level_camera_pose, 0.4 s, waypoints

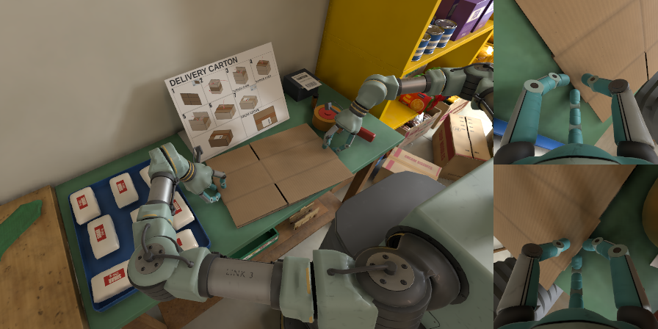R 290 714 659, -45 87 -21, 79 49 36, 23, tips 0 -19 146, 16 11 146, -16 11 146. L -108 714 474, 45 87 21, 79 -49 37, 22, tips 0 19 147, 16 -11 146, -16 -11 146. Base. Camera 733, -1 78 63, 100 2 0
R573678415455587479579549536023t500500500i500500500m500500500 L473679368545587521579451537022t500500500i500500500m500500500 B500500500

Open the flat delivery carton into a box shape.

R570679414455587479579550537022i501498501m500498501 L476679370552582524574442534024t500501500i501500501m499500501
